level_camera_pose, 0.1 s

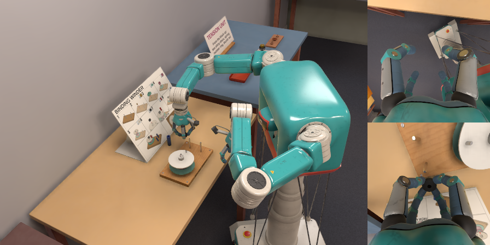R -79 1117 1312, 2 100 1, -100 2 -1, 22, tips 0 -18 122, 20 0 122, 0 17 123, -15 0 123. L 120 1007 1029, -8 100 3, -36 -5 93, 69, tips 0 41 123, 41 0 123, 0 -41 123, -41 0 123. Base. Camera 1216, -4 62 78, 100 7 0
R480779578502600501400502499022t500500500i500500500m500500500r500500500 L530752507492600503464495593069t500500500i500500500m500500500r500500500 B500500500

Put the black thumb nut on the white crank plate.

R478777564501600501401501484007t500507497i487500494m500486494r514500493 L530752507492600503464495593070
